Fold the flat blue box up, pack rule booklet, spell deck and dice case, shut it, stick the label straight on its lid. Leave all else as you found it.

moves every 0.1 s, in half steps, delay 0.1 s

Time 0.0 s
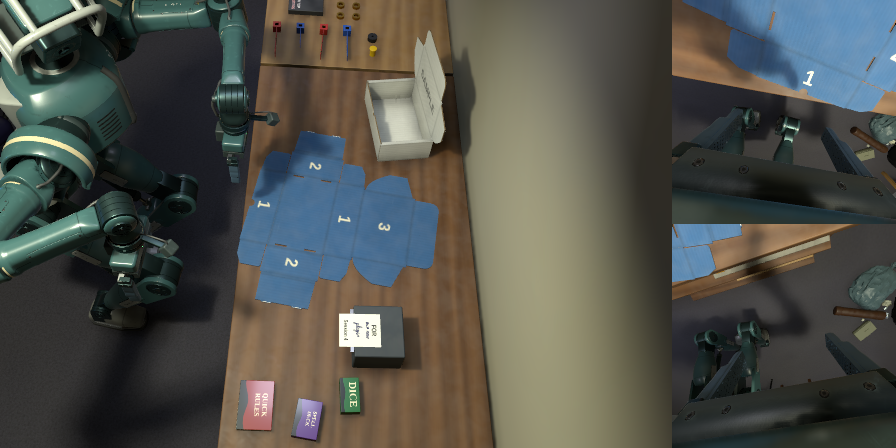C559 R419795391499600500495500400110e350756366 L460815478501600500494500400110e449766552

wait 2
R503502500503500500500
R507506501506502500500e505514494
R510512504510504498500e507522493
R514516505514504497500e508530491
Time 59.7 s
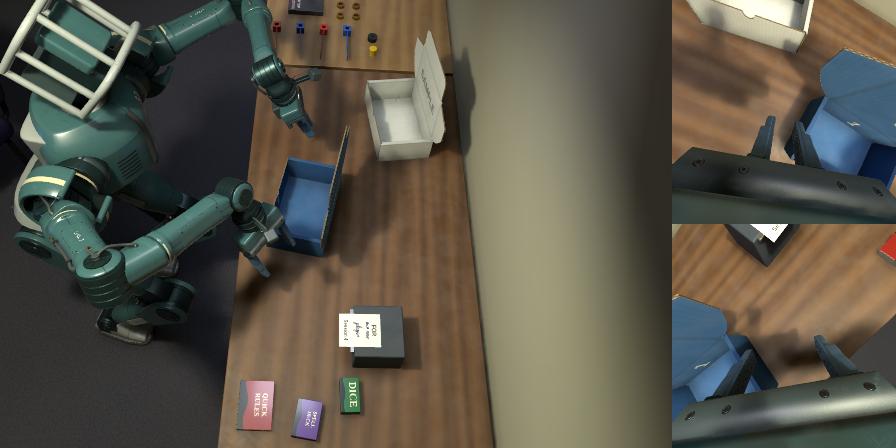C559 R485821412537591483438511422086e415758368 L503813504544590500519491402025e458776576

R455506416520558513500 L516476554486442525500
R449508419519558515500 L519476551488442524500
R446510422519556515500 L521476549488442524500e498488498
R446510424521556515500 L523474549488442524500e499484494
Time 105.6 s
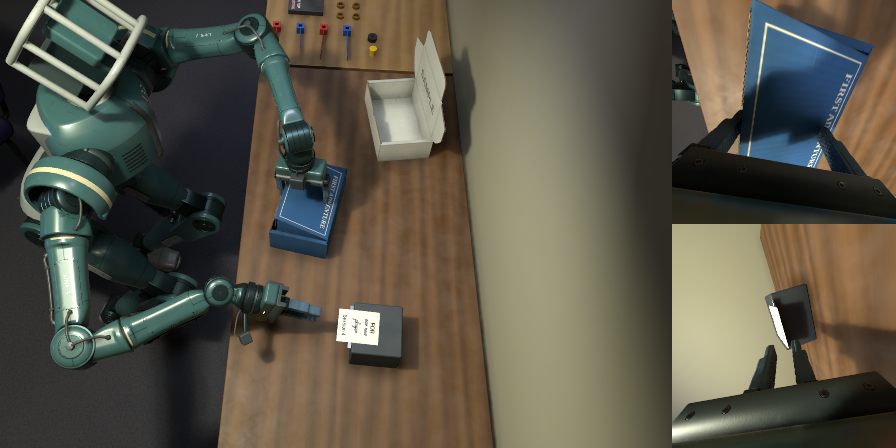C559 R510825383596527490474596507022e388815357 L500825460510600498597490479099e469766532

R510510490495500495500e500550520
R511508494497498495500e502540518
R511508494497498496500e501534516
Re502522512
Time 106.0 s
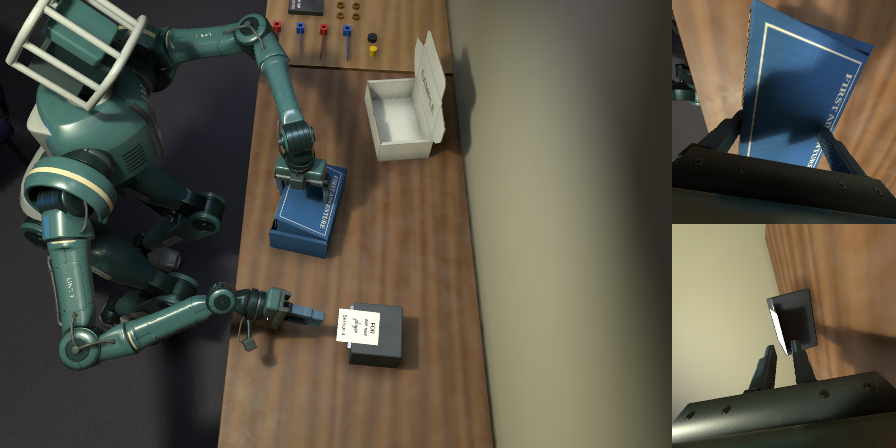C559 R511827381597523491477597504022e388826361 L500825460510600498597490479099e469766532

hold
hold
hold
L504508499
L508508500502500508511
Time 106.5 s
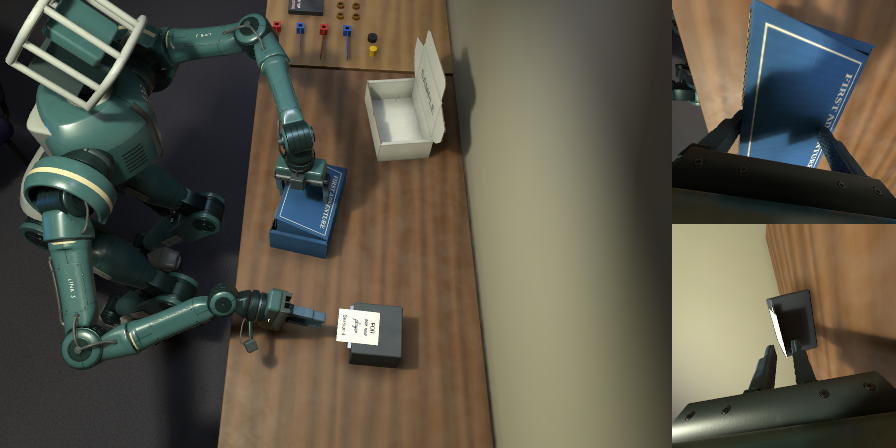C559 R512827380597523491477597503022e389829363 L500825460510600498597490479098e469766532

L504508501503500516500
R502502498 L496512503505500524500
L494516501508500531500
L496522503509500535500
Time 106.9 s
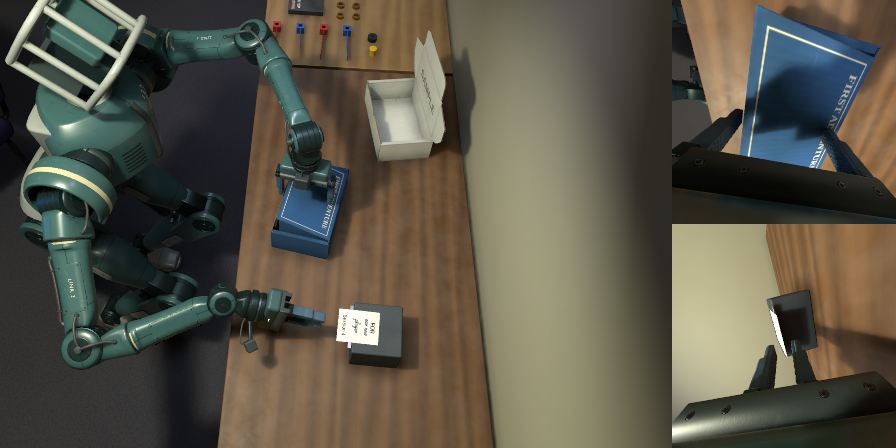C559 R512827380597523491477597503022e389828363 L500824460499600500598501478110e469768530

L498516500505500526500
hold
hold
R520504498 L498492502
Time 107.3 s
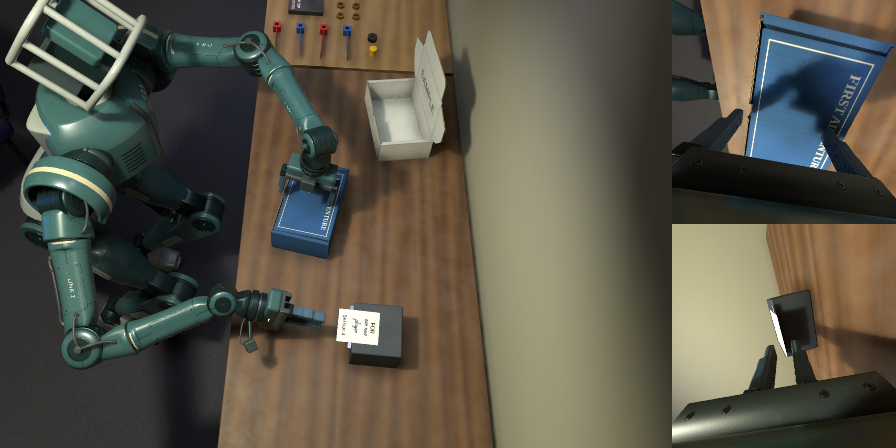C559 R512827380597523491477597503022e389828363 L500825460488599502597513478109e469772524

R538506495 L503470504499500506460
R546504493 L525462515482498500460
R542502494 L549466531464498493460
R536502497 L563472540455498489460
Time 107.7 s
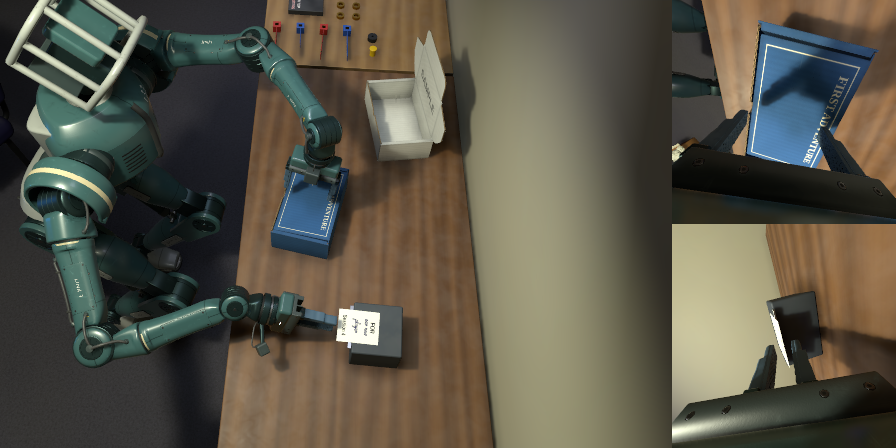C559 R519828379597523491477597503022e394829365 L503819462488599494597511478093e469771527

R528500498500500500478 L560474537457498488460
R516500497 L537482523472498493460
L514494507489498498460
L502500498500500500460
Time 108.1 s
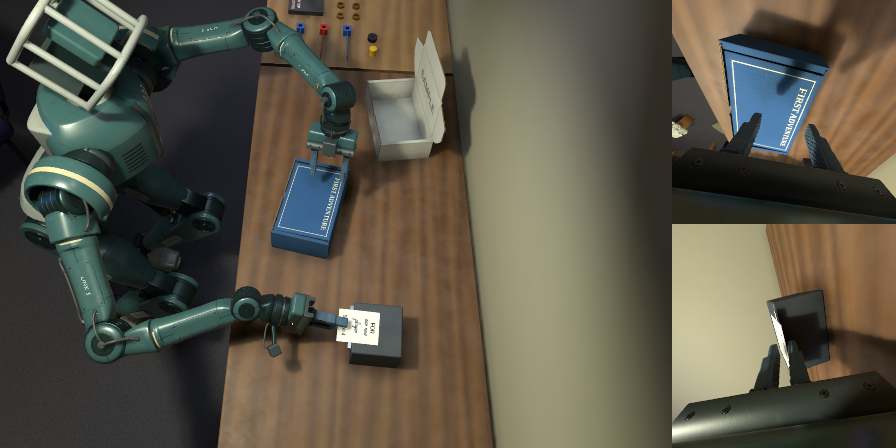C559 R524828379597523491477597503009e399830367 L513815469494595469597499478057e471772545

R500500500 L500500500500500500460
L500502500500500500460
L500502500500500500466
hold
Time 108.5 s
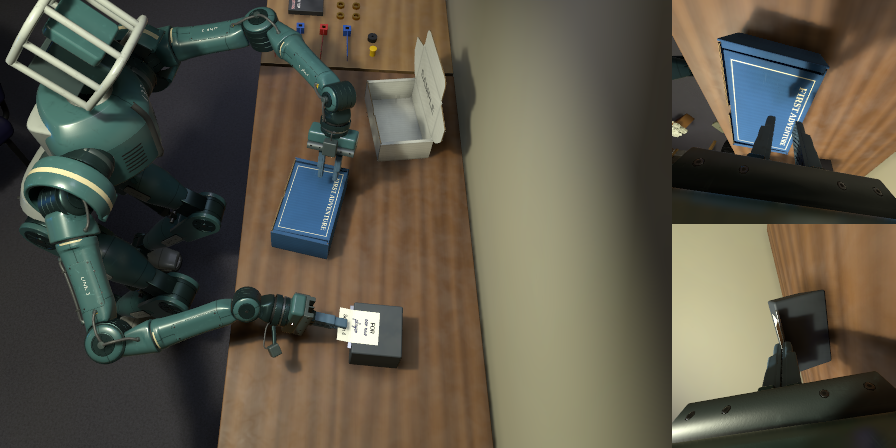C559 R524828379597522491478597503000e400830367 L513815469494595469597499478021e471772545

hold
L500500500
hold
hold
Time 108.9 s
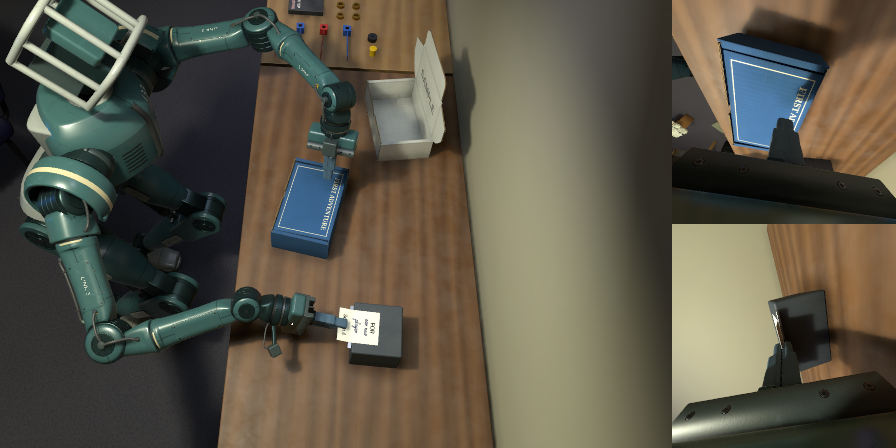C559 R524828379597522491478597503000e399830367 L513815469494595469597499478000e471772545

hold
hold
L500502500
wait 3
R468470502501502514500
R434440509503502526500
R408432530503508524500 L498498500
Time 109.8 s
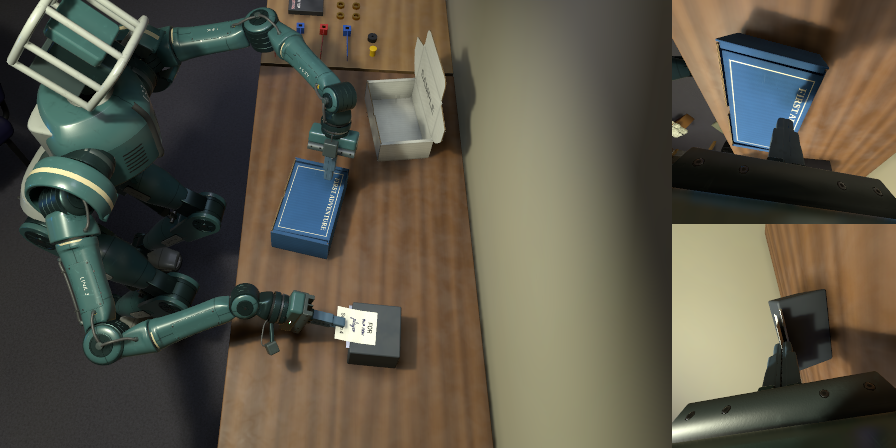C559 R521824379595528490472596504000e399828365 L513815469494595469597499478000e471772545

R409456555504518518500
R422476579503528514500
R433484593502534510500
R445490593503534505500e579510537
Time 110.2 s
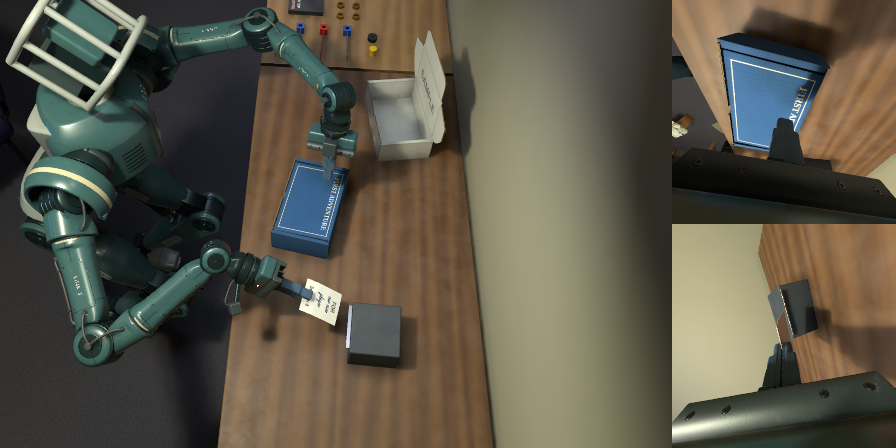C559 R503815392589540478461592511000e397822362 L513815469494595469597499478000e471773545

R452492585503530504500e580464525
R458494588502524502500e584436522
R469498602500516500500e593436539
R482504616500504498500e595444559
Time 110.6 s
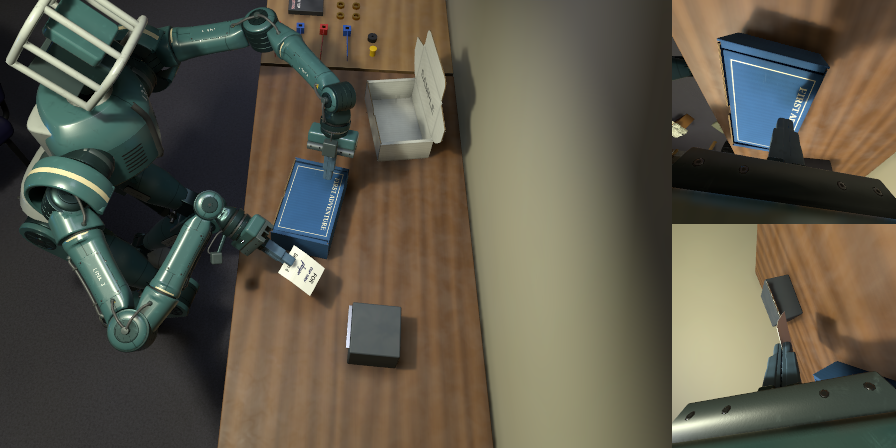C559 R493814411582543461462591520000e414817368 L513815468494595469597499478000e471773545

R496506625499492496500e586454562
R507510627497484496500e576458566
R514514630497478495500e567462572
R514514630499476494500e560460574
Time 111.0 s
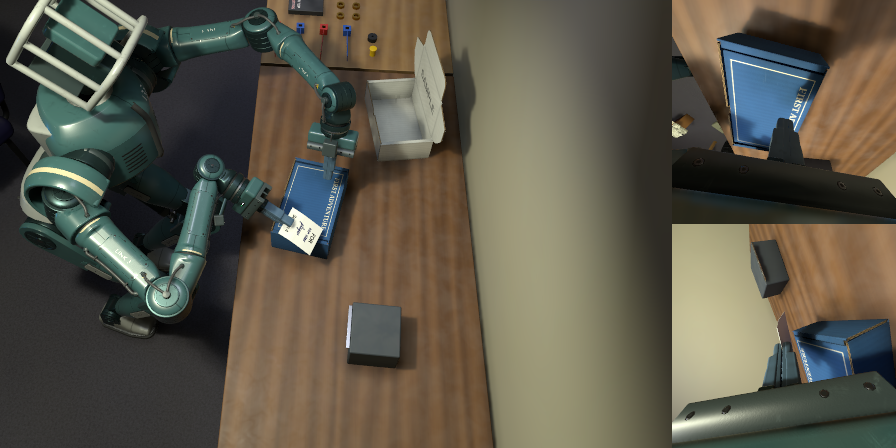C559 R493815437585539466464592516000e432807381 L513815469494595469597499478000e471773545

R514514632498474492500e554456579
R512510612497478495500e543456573
R506506562e523472542
Re506486509
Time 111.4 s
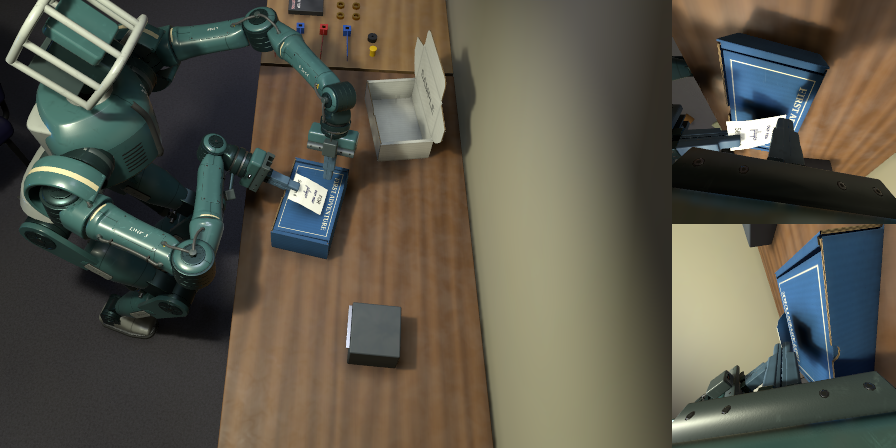C559 R495818462591535479466594508000e444798397 L513815469494595469597499478000e471772545

hold
hold
R500506500499500494500e502486502 L494510479
R498518500498500490500e503472505 L489524455e502504467
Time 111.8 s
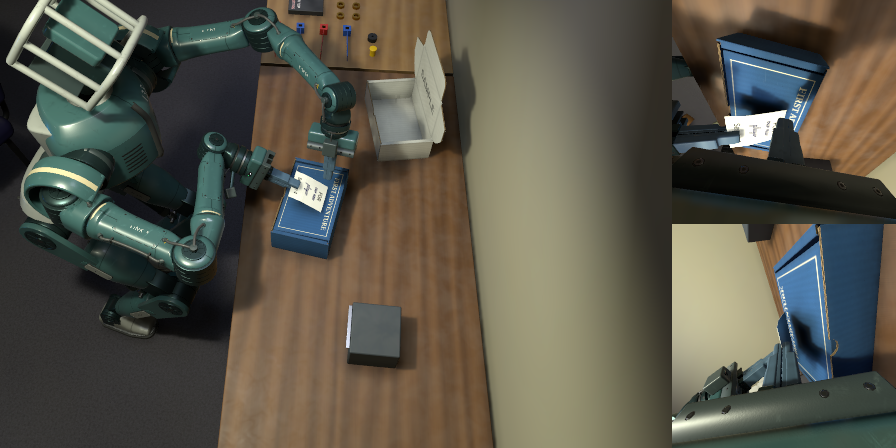C559 R495818463592535480466594508000e445796399 L513815468494595469597499478000e471773545

R498524502498498488500e505462515 L487532445
R498522502498498488500e506450521 L488526451500498500500
R498526500498500488500e507450527 L492520471
R500520498498500488500e507454533 L498508488
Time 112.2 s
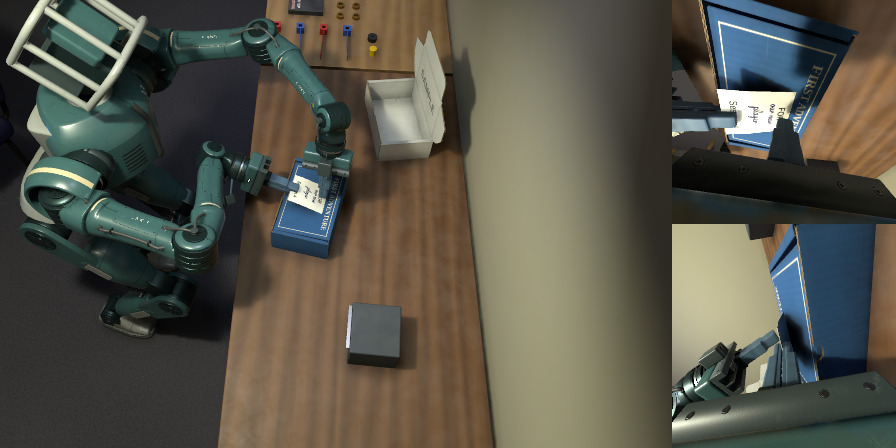C559 R495823463594526480475597506000e446788401 L510821458494595470598499478000e471774538

R500512498e504474518 L499516496
R500504500e501490506 L499526494
L499528494
L500522498
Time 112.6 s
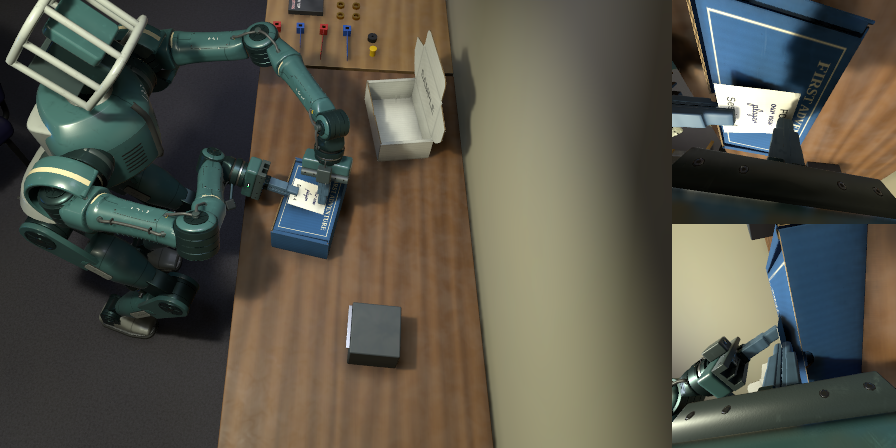C559 R495825463595522480479598506000e447782406 L510825456494595469598499478000e472776536

hold
hold
R498498500500500500513e499492506
R498496500e499486506
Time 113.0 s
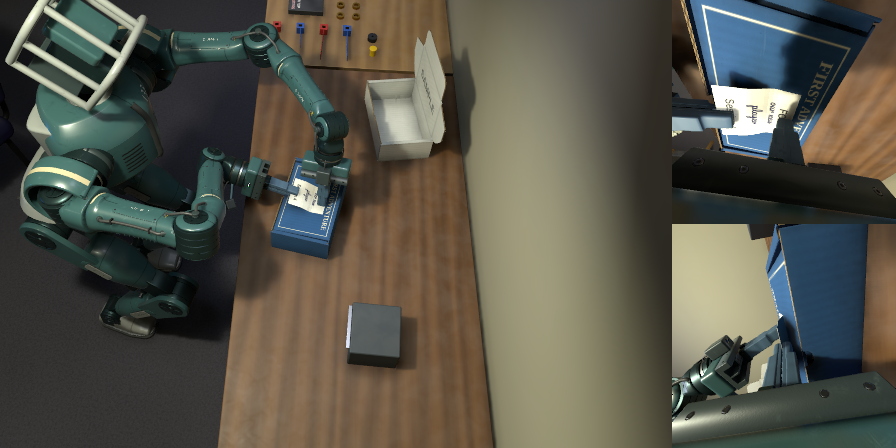C559 R495825463595522479479598505000e447782406 L510826456494595469598499478000e472777536

R500496500e499488506
R496498501
R478496504501500504500e500484508
R459492508504500507500e498468519 L500510500
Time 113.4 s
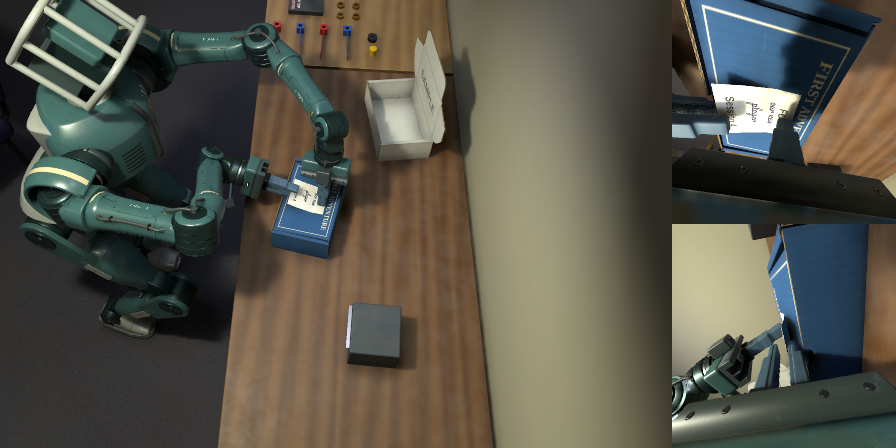C559 R494825463595522479479598505013e447779407 L510826456494595469598499478000e472777536

R449490512502500510500e497458525 L496502501
R450488506502500510537e493454518 L488492502
R456466472503500516500e471438467 L477492507
R464444434505500524500e441434408 L469498508
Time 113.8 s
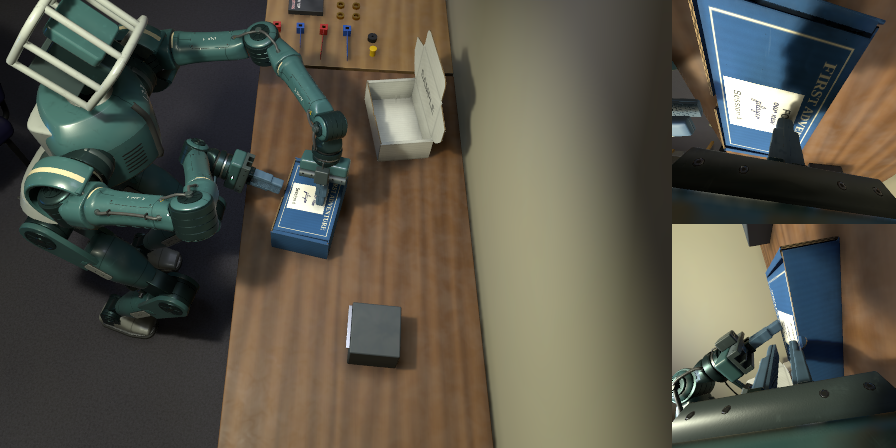C559 R483822464594529480472596507021e446771410 L509825457494595469598499478000e472776537

R481446402505502527500e416452366 L476512505
R496464389505500527500e398476357 L492518502
R509478382507500525500 L500514500
R513484381507500525500 L500512500
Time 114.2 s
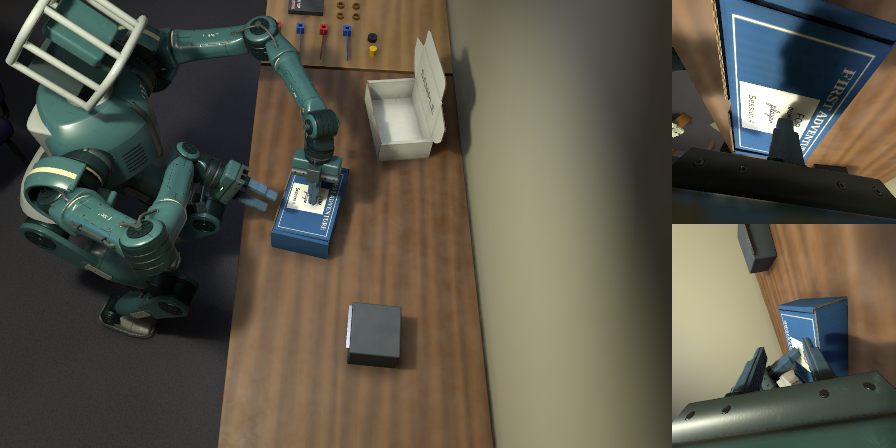C559 R480812443586547482454588510050e430761386 L505826458495595469598498478000e472775541

R517488380505500527500 L496502501
R517486382505500527500 L490492502
R515486381505502526500 L476492505
R511486390505500524500e423520462 L469498506
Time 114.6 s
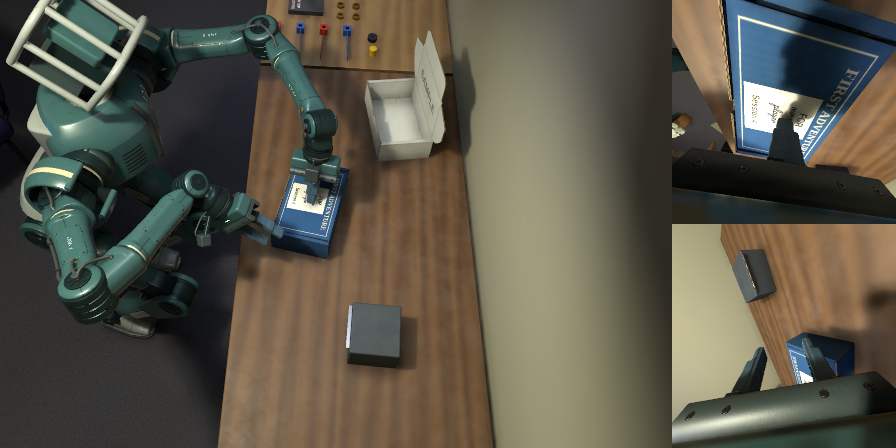C559 R484809418575564484438577514050e406766364 L503825458494595469598499478000e472775541

R507492431503500516500e458508482 L478512504
R503496475 L493518504
L500514502
R500502500498500500500 L498510502
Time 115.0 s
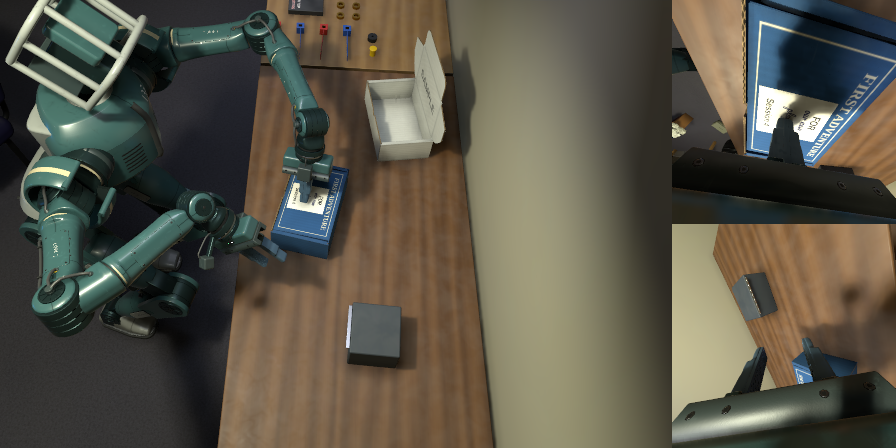C559 R485807406569571486431571516050e395769359 L500826459495595469598498478000e472774545

L495502503
L489492504
L476492505
L471498506
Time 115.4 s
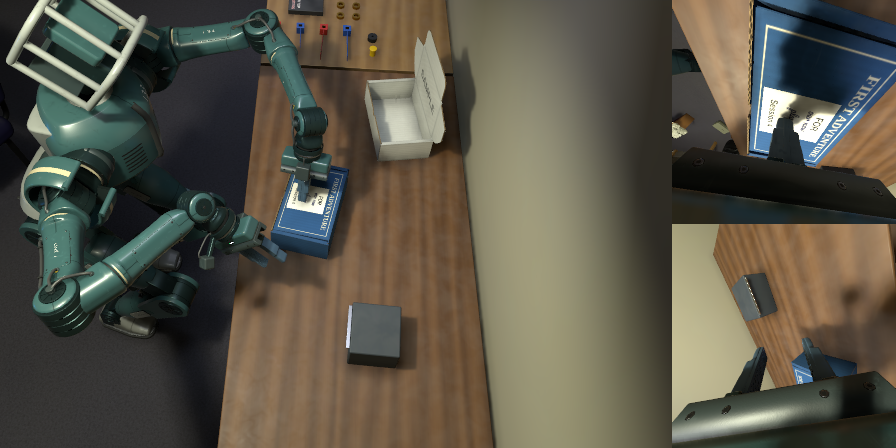C559 R485808406569571485431571515050e395769359 L498825459494595469598499478000e471774545

L478512504
L492518502
L498514500
hold
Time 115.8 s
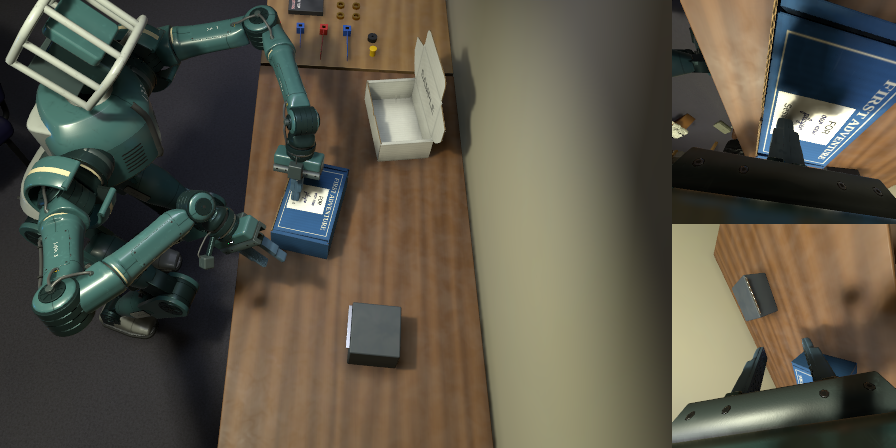C559 R485807406569571485431571515050e395769359 L494826460495595469598498478000e471773548

hold
hold
L502464510500502502540
L505422527500500502540
L515416564500500500540
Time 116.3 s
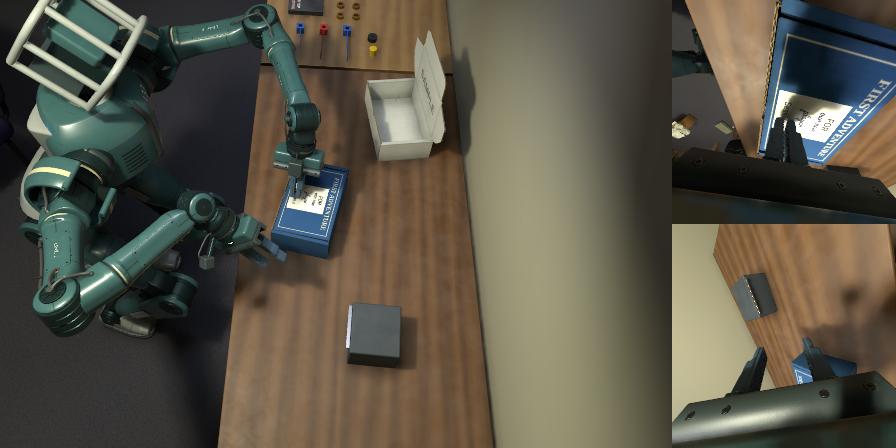C559 R485808406569571485431570515050e395769359 L495822461494595469598499478008e471773548

L520446600500500500537
L525470617500500500500e477492590
L526476619e472496587
L526480621
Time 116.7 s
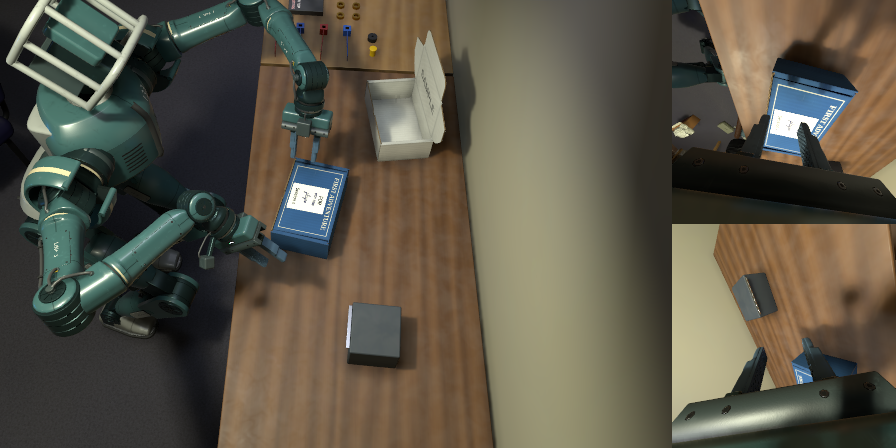C559 R485808406569571485431571515050e395769359 L499811482495595469598498478044e467768563

L525482613
L514488573
hold
L500500500
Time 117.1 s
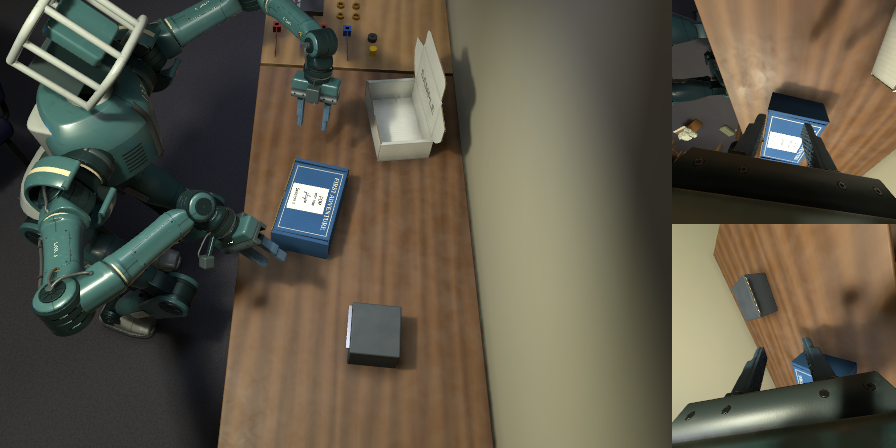C559 R485808406569571485431571515050e395769359 L503807502495595469598498478050e461770578

hold
hold
hold
hold
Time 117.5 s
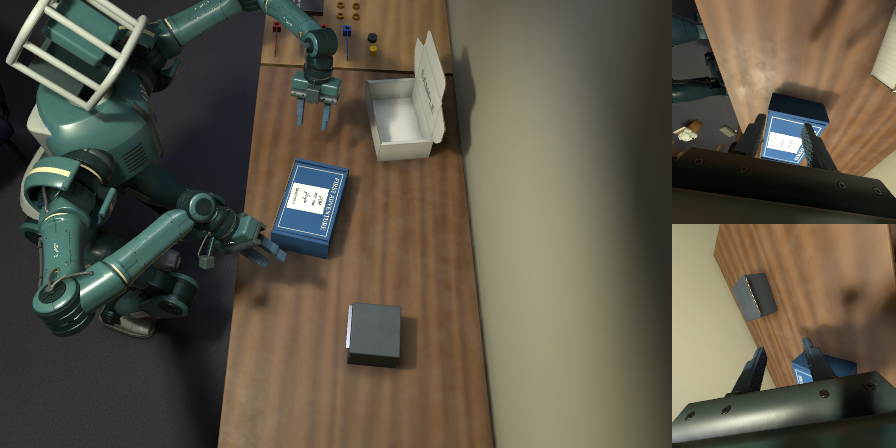C559 R485808406569571485431571515050e395769359 L503807501495595469598499478050e461770578

hold
hold
hold
hold
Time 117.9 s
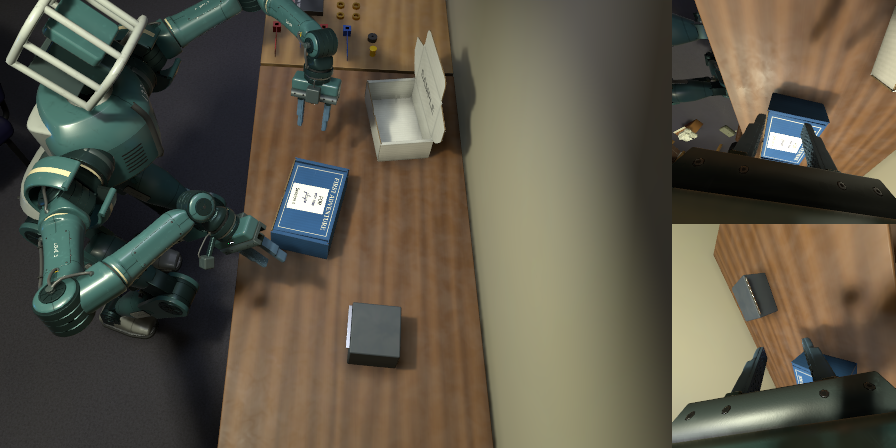C559 R485808406569571485431571515050e395769359 L503807501495595469598499478050e461770578

done
